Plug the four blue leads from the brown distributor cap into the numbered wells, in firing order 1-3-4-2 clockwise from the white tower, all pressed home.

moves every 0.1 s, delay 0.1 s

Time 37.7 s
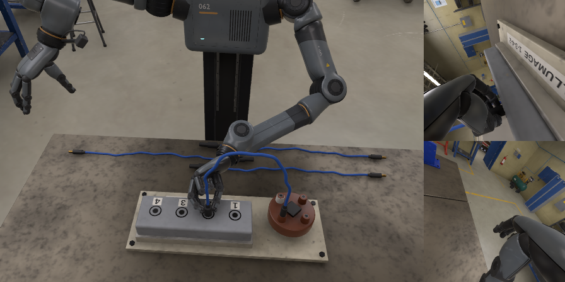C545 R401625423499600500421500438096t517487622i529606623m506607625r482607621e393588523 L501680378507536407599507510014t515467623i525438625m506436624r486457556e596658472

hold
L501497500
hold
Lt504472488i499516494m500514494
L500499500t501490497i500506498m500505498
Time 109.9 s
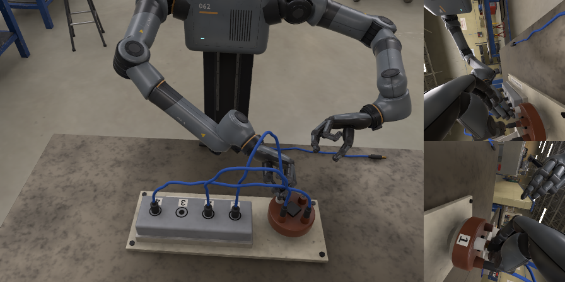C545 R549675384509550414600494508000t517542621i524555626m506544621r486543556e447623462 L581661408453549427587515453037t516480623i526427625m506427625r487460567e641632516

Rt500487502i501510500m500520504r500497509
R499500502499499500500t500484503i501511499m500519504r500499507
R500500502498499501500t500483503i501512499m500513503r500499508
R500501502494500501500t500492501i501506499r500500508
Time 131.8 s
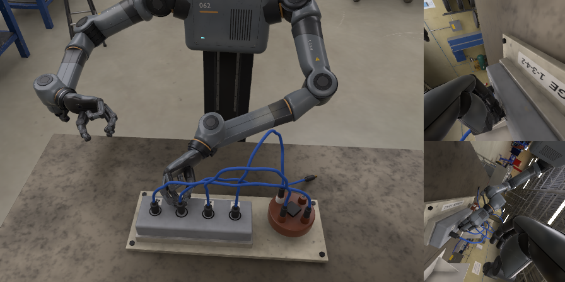C545 R428649415533516407594491532038t517520624i526574625m506574625r487540567e395641537 L483681382510543410599496509000t511461621i523456620m506440624r486458557e583647459

L501510495502499500500t509474488i500503498
L501511496499499501500i500504497m500516492
L502512498496500501500t509473487
L502513499497500501500t510472486i500504498m500517491
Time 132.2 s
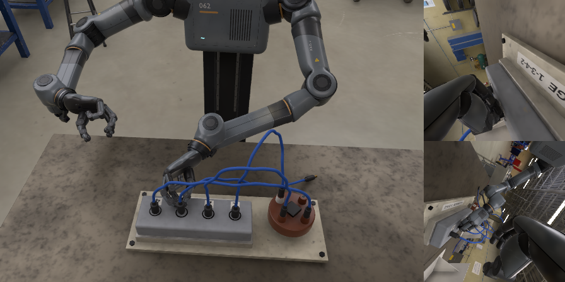C545 R428649415533516407594491532038t517520624i526574625m506574625r487540567e395641537 L483681382511541409599497510000t511461621i523456619m506440624r487458557e583648460

Lt509472486
L501511498t510471485i500505498m500518490
hold
hold
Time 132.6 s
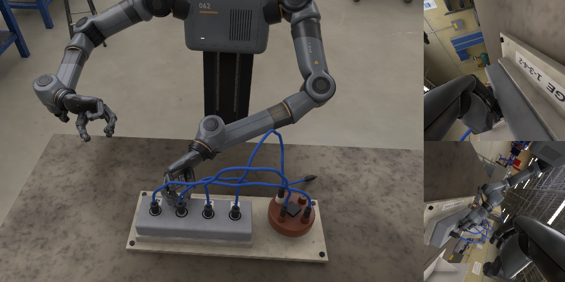C545 R428649415533516407594491532038t517520624i526574625m506574625r487540567e395641537 L483682382510537408599499510000t512460621i523456619m506440625r487458557e583650461

L501505497t509472486r500499499
L502499497t508480491i500498500m500513493r500500501
L501498497t506499500i501486504m500502498r500501505
L501497497t504513503i502482505m500495500r501504508
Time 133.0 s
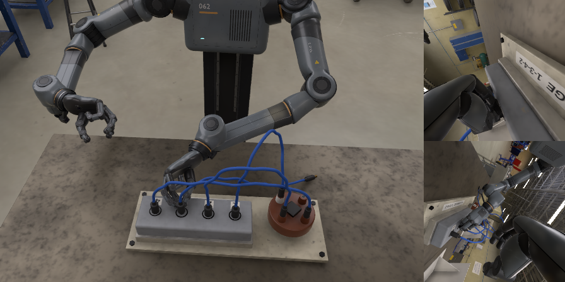C545 R428650415533516407594490531038t517520624i526574625m506574625r487540567e395641537 L483681382510539408599498510000t512460621i523455620m506439625r486457557e584650461

L501493496t504515503i501483504m500493500r500502507
L501490495t503517503i501487503m500492501r500501505
L500492497t501507501i501493501
Lt500501500m500499500
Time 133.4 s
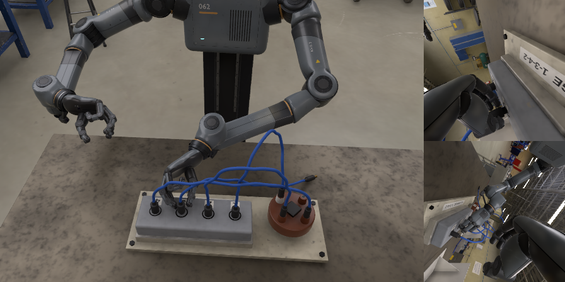C545 R428650414533516407594490531038t517520624i526574625m506574625r487540567e395641537 L483678380510539408599498510024t517474624i525435625m506432625r487460566e584648460

Lm500501500
hold
L500500500t500495500i500503500m500503500
Lt500494500i499506500m500505500
Lm500505500
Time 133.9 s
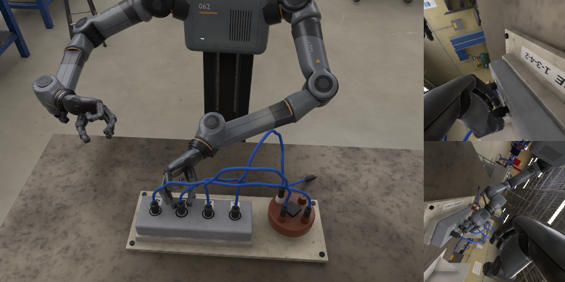C545 R428650414533516407594490532038t517520624i526574625m506574625r487540567e395641537 L483678380510539408599498510022t517472624i525434625m506434625r487460566e584648459

Lt500495500i499506500m500505500
Lt500495500i499506500m500500499
Lt500500499i500504500
Lt501488496i500506497m500507497r500500499
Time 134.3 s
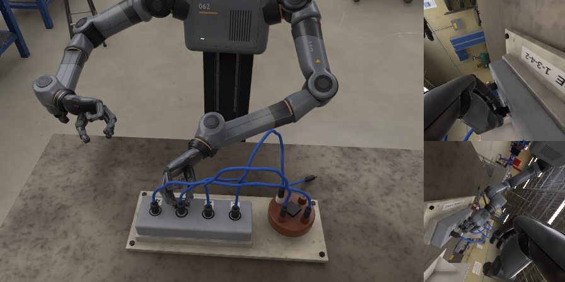C545 R428650415533516407594490531038t517520624i526574625m506574625r487540567e395641537 L483678380510539408599498510013t517468624i525440626m506436625r487460566e584648459

Lt501493498i500503498m500505499r500499498
Li500504498
hold
Lm500504499r500500499
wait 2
L500502501497500499500
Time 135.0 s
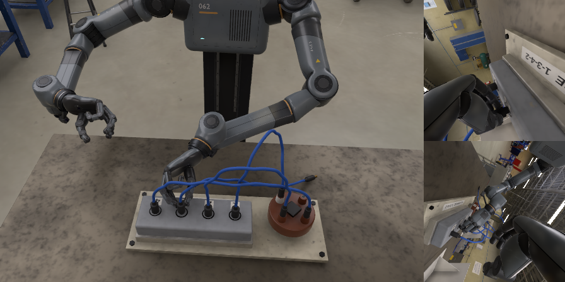C545 R428650415533516407594490531038t517520624i526574625m506574625r487540567e395641537 L483678381510539408599498510010t517467624i525442624m506438625r487459564e584648459

L500503502495500498500e499501501
L500504501497500498500
L500503500t500495498i500501500m500505498
hold
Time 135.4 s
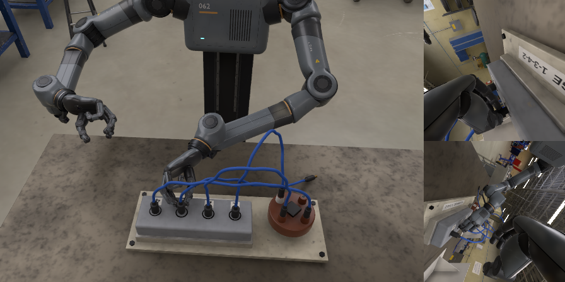C545 R428650415533516407594491531038t517520624i526574625m506574625r487540567e395641537 L483678381511534407599496510009t517466623i524443624m506438625r487459564e584648460

hold
hold
hold
L500503500498500499500
L499505501497500498500
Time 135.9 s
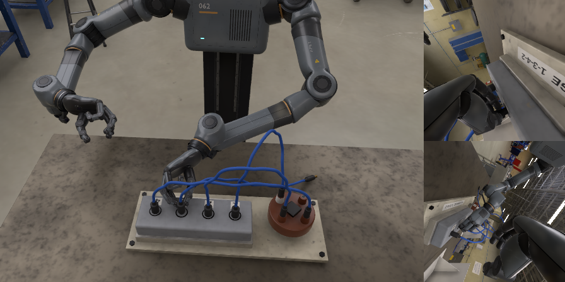C545 R428650415533516407594490532038t517520624i526574625m506574625r487540567e395641537 L483679381511534407599496510007t516464622i524443624m506439624r487459564e583648460

L499507501498500499500i500501500
L500507500t501498500
L500508499
L501509499
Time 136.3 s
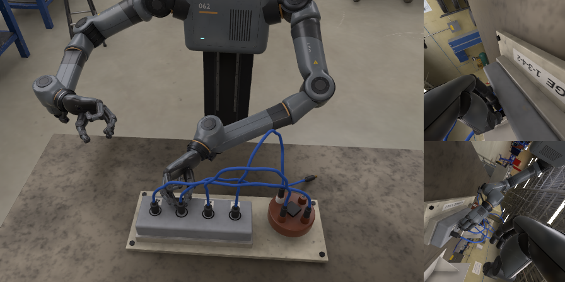C545 R428650415533516407594491532038t517520624i526574625m506574625r487540567e395641537 L483681382511531406599495510003t516463622i524444624m506441623r487459564e583650461

L501509499t501497500
hold
hold
hold
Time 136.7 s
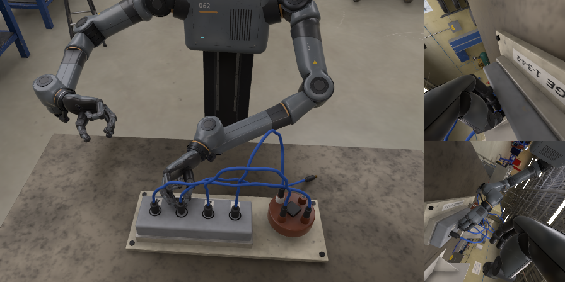C545 R428650415533516407594491532038t517520624i526574625m506574625r487540567e395641537 L482681382511530405599496511003t516463623i524445624m506442623r487459564e582650461

L501510499
L501512499
L502513500
L502514500
Lt501496499i500501500m500502500
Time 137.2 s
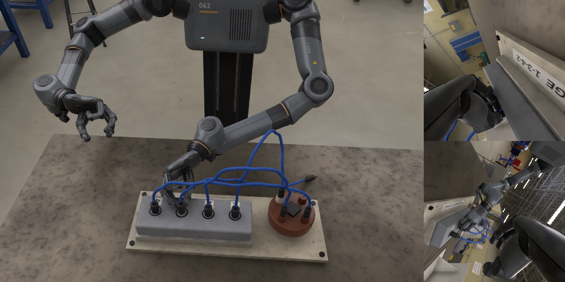C545 R428650415533516407594491532038t517520624i526574625m506574625r487540567e395641537 L483681382511529405599496511003t516463623i524445624m506442623r487459564e582651461

hold
hold
L503515500502500500500
L503516500502500502500
L503517500
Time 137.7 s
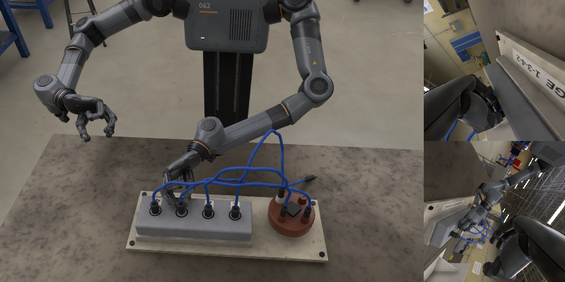C545 R428650415533516407594491532038t517520624i526574625m506574625r487540567e395641537 L482681382511528405599497510002t516463623i524445624m506442624r487459564e582651462

L503517500503500500500
hold
hold
L503507500t501497499
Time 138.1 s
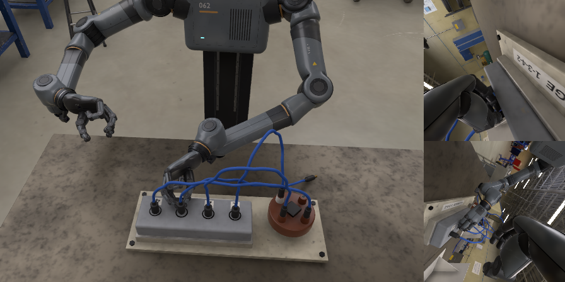C545 R428649415533516407594491532038t517520624i526574625m506574625r487540567e395641537 L483681382510527404599500510002t516462623i524445624m506442624r487459564e582653463

L503499500t501500500i500497500m500499500r500500501
L502497499t500508501i501492500m500495500r500500502
L502497498t500512501i501489500m500492500r500500503
L501494496t500512501i501489501
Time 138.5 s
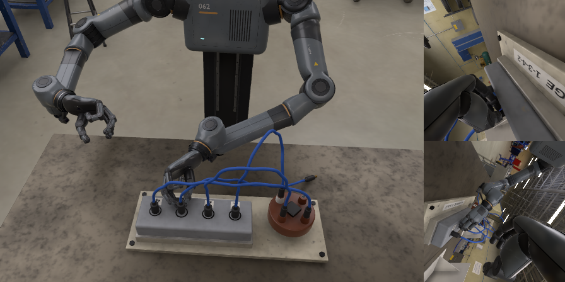C545 R428650414533516407594490531038t517520624i526574625m506574625r487540567e395641537 L483681382510530405599498510004t517462623i524443624m506440624r487459565e584651462

L501491494m500494501
L500493495t500503500i500498500m500498500
hold
L500500500m500501500
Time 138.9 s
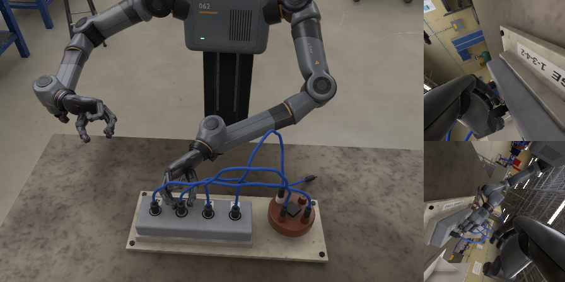C545 R428650414533516407594491532038t517520624i526574625m506574625r487540567e395641537 L484678380511530405599498511024t517473623i525433625m506432625r487459567e584650461

hold
Lt500497500i500501500m500502500
Lt500496500i500503500m500505500
Lt500496500
Lt500496500i500504500m500502500
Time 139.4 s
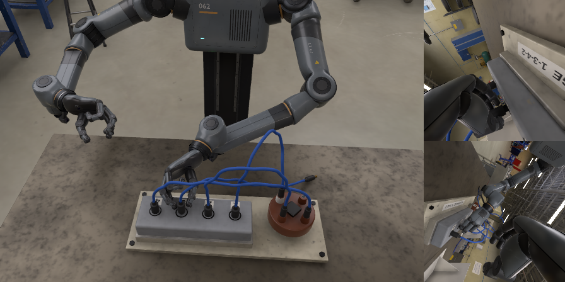C545 R428650414533516407594490532038t517520624i526574625m506574625r487540567e395641537 L484678380511530405599498510019t517471623i525435624m506435625r487459567e584650461

Lt500497500i500504500m500499499
Lt500496500
Lt500500499i500499500m500502500
Lt501486496i500506498m500509498r500500498
Lt503473489i499513495m500515495r500500497
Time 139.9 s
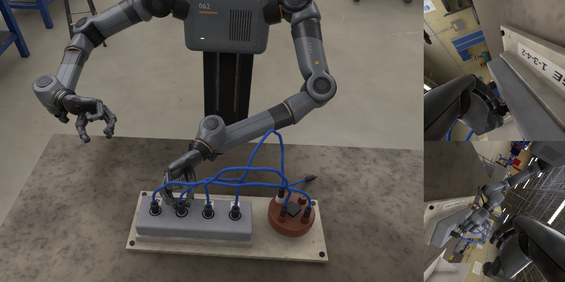C545 R428650415533516407594491531038t517520624i526574625m506574625r487540567e395641537 L483678380510530405599498510016t517468624i525437625m506435624r487459567e584650461

Lt505464482i498519492m500519491
Li499517493r500500497
Lt504469486i499515495m500517492r500500497
Lt503475489i499513496m500515493
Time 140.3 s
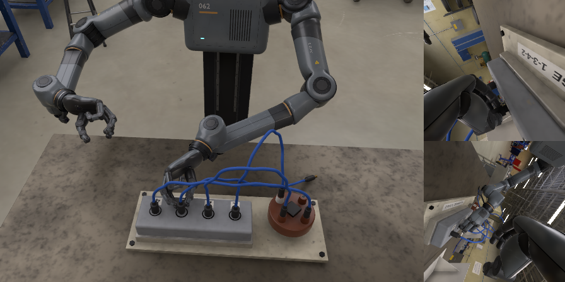C545 R428650415533516407594491531038t517520624i526574625m506574625r487540567e395641537 L484678380510531405599498510010t517465622i525440623m506437624r487459564e584650461

Lt503479492i499510497m500513495r500500497
Lt502484494i499508497m500510495
Lt502489496i500505498m500508497r500499498
L500502499t501494498i500503499m500506498r500499500
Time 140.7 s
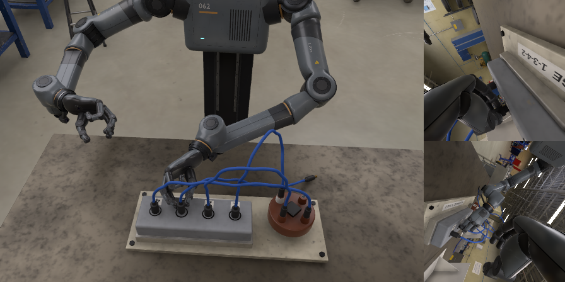C545 R428650415533516407594490531038t517520624i526574625m506574625r487540567e395641537 L483678380510531405599498510011t517465623i525439624m506437624r487459560e584650461

L500503500t501497500i500501500m500504499r500500502
L501505500
L501506499t501495499i500501500r500501503
L501506499
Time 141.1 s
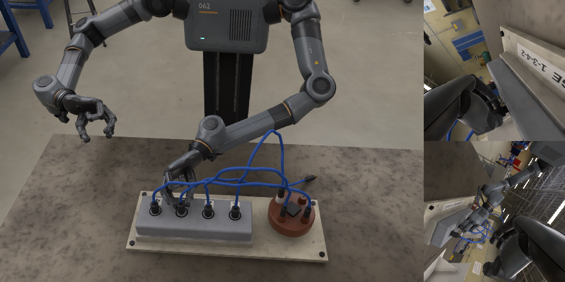C545 R428650415533516407594491531038t517520624i526574625m506574625r487540567e395641537 L483679380510530405599498510013t516467623i525439624m506437625r487459561e583650461

hold
hold
hold
L501505499
L500507499
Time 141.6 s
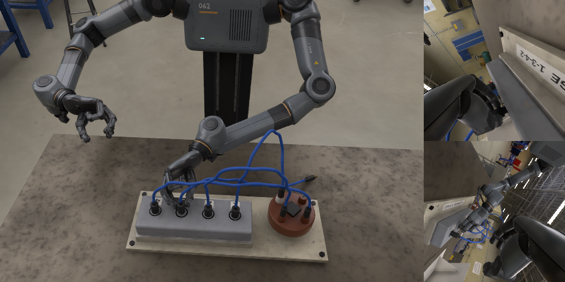C545 R428650415533516407594491531038t517520624i526574625m506574625r487540567e395641537 L483679380510530405599498510012t516467623i525439624m506437625r487459563e583651461

L500508499
L501509499
L501510499
L501510499
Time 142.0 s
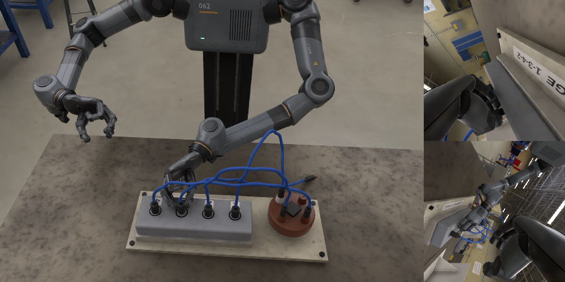C545 R428650415533516407594491532038t517520624i526574625m506574625r487540567e395641537 L483681381510530405599498510011t516466623i525440624m506437625r487459563e583651462

L501510499
hold
hold
L501513499
L501515499
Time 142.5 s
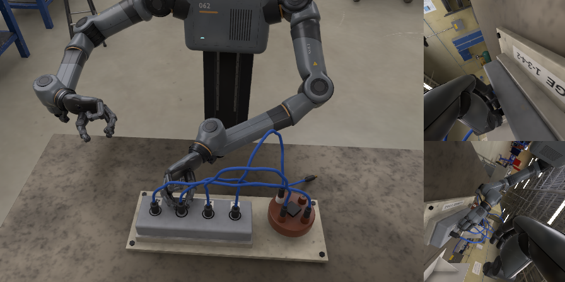C545 R428650415533516407594491532038t517520624i526574625m506574625r487540567e395641537 L483681381510529405599499511011t516467623i525440624m506438624r487459563e582652462

L502516499
hold
hold
L502511499
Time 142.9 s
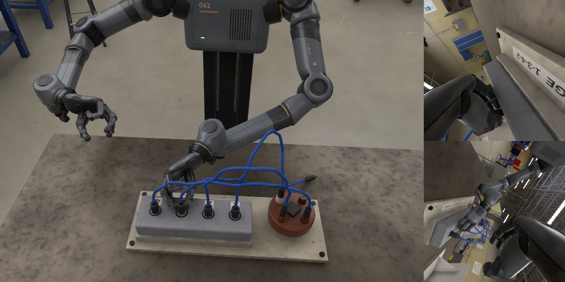C545 R428649415533516407594491532038t517520624i526574625m506574625r487540567e395641537 L483681381510528405599500510011t516467623i525440624m506438624r487459563e582653463

L502507499
L501502498
L501499499e503493495
L501498499
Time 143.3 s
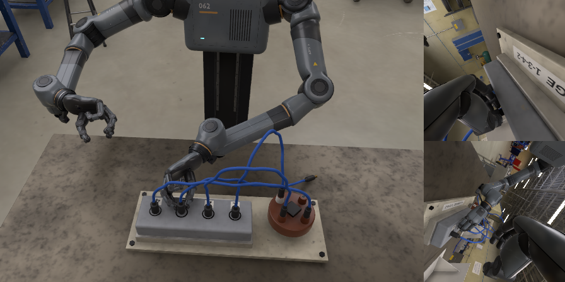C545 R428650415533516407594491531038t517520624i526574625m506574625r487540567e395641537 L483681381510530405599499510011t516467623i525440624m506438624r487459563e583652462

hold
hold
hold
Lt500497499m500502499
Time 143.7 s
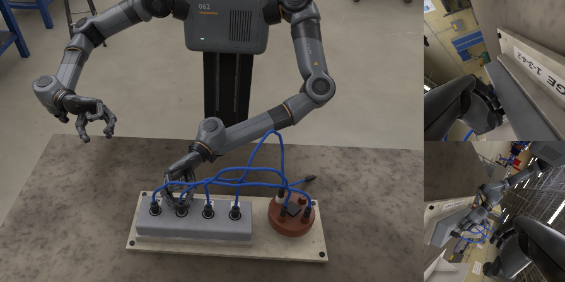C545 R428650415533516407594491531038t517520624i526574625m506574625r487540567e395641537 L483681381510531405599498510011t517466623i525440624m506437625r487459563e583651461

Lt500499500m500501500
L501499499t500501500i500499500m500499500
Lt500502500i500498500m500499500
Lt500502500i500498500m500498500
Lt500503500i500497500m500498500
Lt500506500i501494500m500494500r500500501
Lt500507500i501493500m500493499r500500502
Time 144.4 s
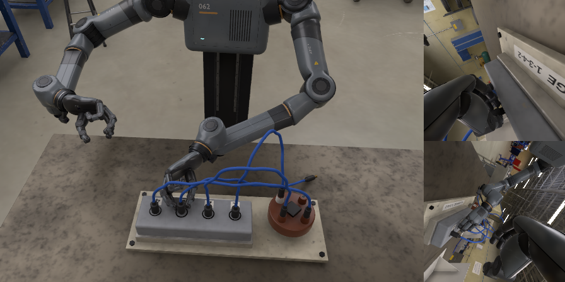C545 R428650414533516407594490531038t517520624i526574625m506574625r487540567e395641537 L483680380511530405599498510017t517469623i525437624m506435625r487459563e583650461

Lm500496500r500500503
Lt500504501
Lr500500502
L500498500t500501500
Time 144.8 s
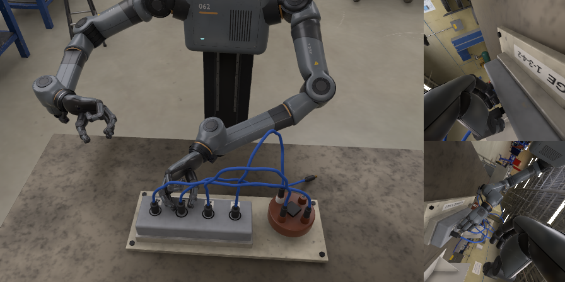C545 R428650414533516407594490532038t517520624i526574625m506574625r487540567e395641537 L484680380511530405599498511029t517476624i526431624m506429625r487460566e583650461

L500496500
L500494499
L500495498
L501496496
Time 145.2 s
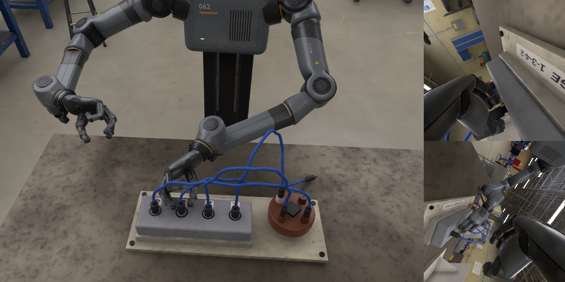C545 R428650414533516407594490532038t517520624i526574625m506574625r487540567e395641537 L483679380511531405599498510030t517476623i526430624m506430625r487460567e584650461

L501497494
hold
hold
hold
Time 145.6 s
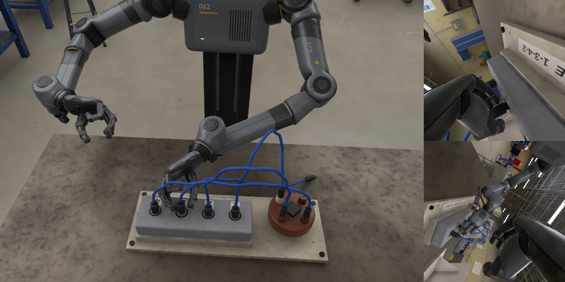C545 R428650414533516407594490531038t517520624i526574625m506574625r487540567e395641537 L484678378511530405599498510030t517476623i526430624m506430625r487460567e583649460

Lt500496501i500503501m500505500
hold
Lt500496500i500504500m500506500
Lt500494500i499506500m500506500
Lt500494500i499506500m500506500
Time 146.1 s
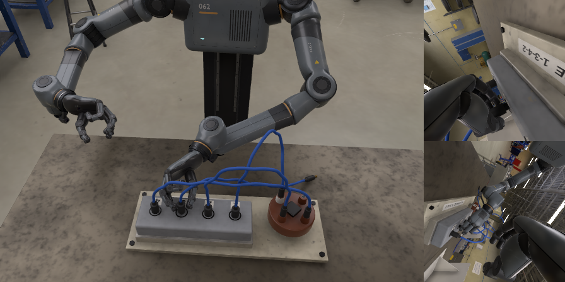C545 R428650414533516407594490531038t517520624i526574625m506574625r487540567e395641537 L484678378510530405599498510021t517472624i525434625m506435625r487460567e583649460

Lt500495500i500503500m500501500
Lt501493498i500504499m500504498
Lt502478492i499511496m500511495r500500498
Lt504466484i499518493m500518491r500500497
Lt505463482i498520492m500520490
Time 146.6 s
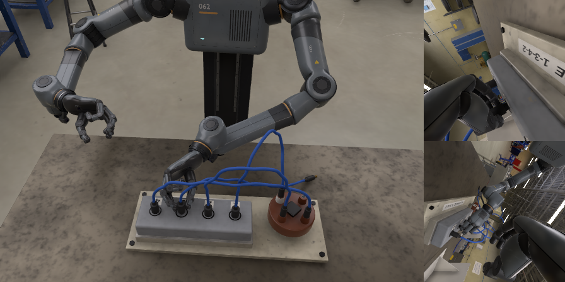C545 R428650414533516407594490531038t517520624i526574625m506574625r487540567e395641537 L484678378510531405599498510015t517469624i525436625m506437625r487460566e583649460

Lt505463482i498521492m500520490r500500497
Lr500500497
hold
Lr500500497
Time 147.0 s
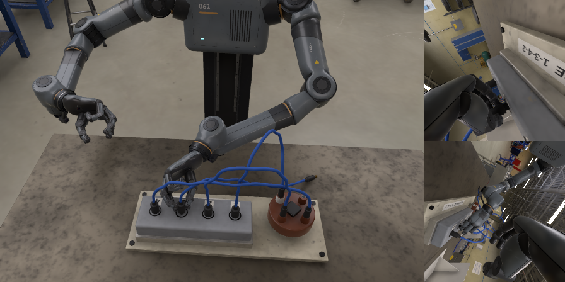C545 R428650414533516407594490531038t517520624i526574625m506574625r487540567e395641537 L484678378510531405599498510014t517468623i525437625m506438625r487459562e583649460

hold
L500501500
L500503500r500499497
hold
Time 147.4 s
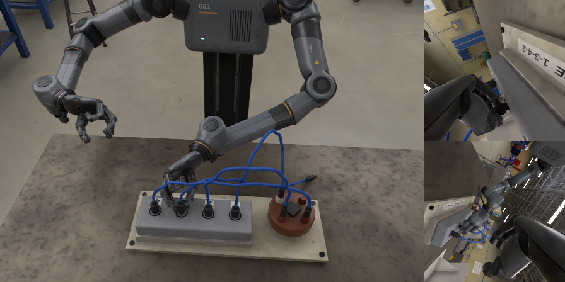C545 R428650415533516407594491532038t517520624i526574625m506574625r487540567e395641537 L484678378510530405599498510014t516468623i525437625m506438625r487459560e583649460

L500503500
hold
Lr500499499
hold
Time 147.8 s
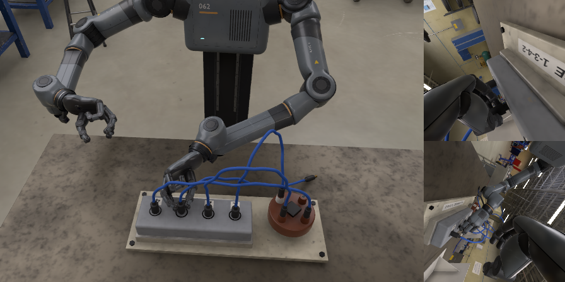C545 R428650415533516407594491532038t517520624i526574625m506574625r487540567e395641537 L483678378510530405599499511014t516468623i525437625m506438625r487458557e583649460

L501504500
L501507500
L501510500
L501513500
